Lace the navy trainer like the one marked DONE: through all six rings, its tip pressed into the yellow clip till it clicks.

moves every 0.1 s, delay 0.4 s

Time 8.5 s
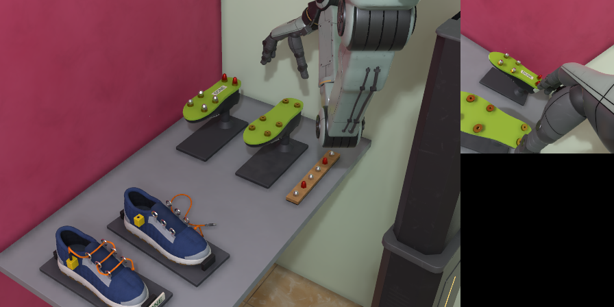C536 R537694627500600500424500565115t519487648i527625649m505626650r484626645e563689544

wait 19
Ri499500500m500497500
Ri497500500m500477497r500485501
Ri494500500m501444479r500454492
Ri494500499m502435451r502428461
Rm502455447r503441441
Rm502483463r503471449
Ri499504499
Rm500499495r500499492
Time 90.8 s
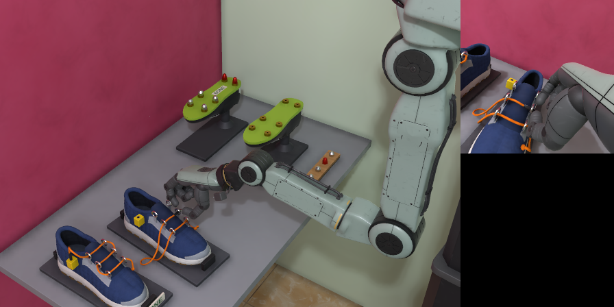C536 R465747533462592494425473560005t522539629i524573630m508552589r486549580e586710478

Rt500504500i500497500
Rt500505500i500496500
Ri500495500
Rt500503500i500495500
Rt500503500i501495500
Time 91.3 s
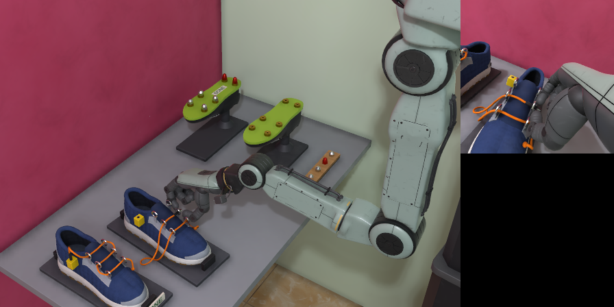C536 R465748533461592494425473561005t522539629i524573630m508552589r486549580e586710478

Rt500503500i501495500
Rt500504500i501495500
Rt500504500i500499500
Rt500500499i500499499
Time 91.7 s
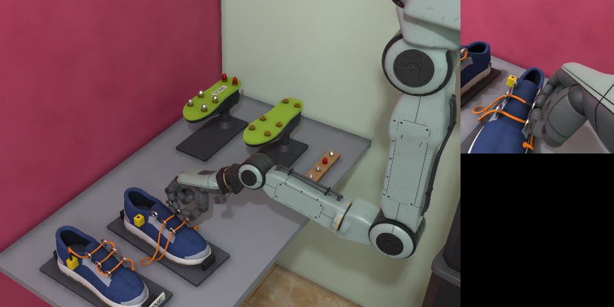C536 R465748533461592494425473561000t522544629i524568631m508552589r486549580e586710478

Rt501503497i501496497m500500497r500500497
Ri501495497m500499496r500500496
hold
Rt501504499m500500496r500500497
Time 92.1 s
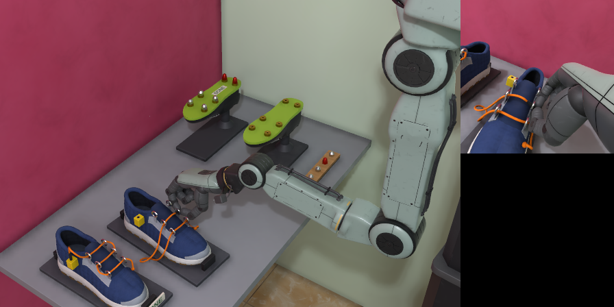C536 R465748533461592494425473561000t522547629i525565631m508552590r486549580e586710478

Rt501505498i501495498m500500496r500500497
Ri501494497m500500496r500500497
Rt501506497i501493497m500500496r500501497
Ri501493496m500500496r500501497
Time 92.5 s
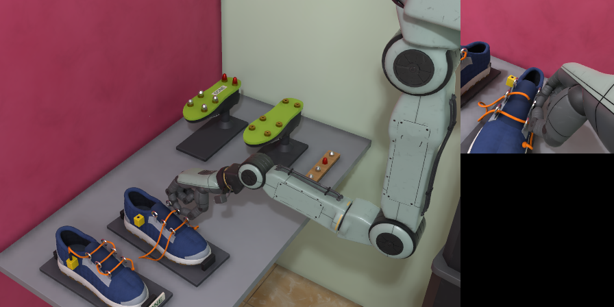C536 R465748533461592494425473561000t522546628i525564630m508551586r486549576e586710478

Rt501507497m500500496r500501497
R503500503m500501497r500501497
R508499509r500501497
R511498513t500505498i501494497m500502498
